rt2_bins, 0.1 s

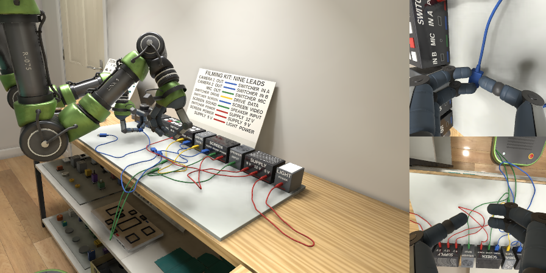R 371 -370 177, 0 0 -100, -17 98 0, 28, tips 0 -23 130, 12 22 131, -12 22 131. L 549 58 45, 54 -16 -83, -83 4 -55, 6, tips 0 10 129, 12 -17 132, -12 -9 127. Base. Camera -102 -966 447, 68 66 -33, 71 -70 7

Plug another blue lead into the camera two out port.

0 128 128 128 128 128 128 198 128 128 128 128 128 128 128 128 128 129 133 127 139 127 111 255 128 128 128 128 128 128 128 128 128 128 128 128
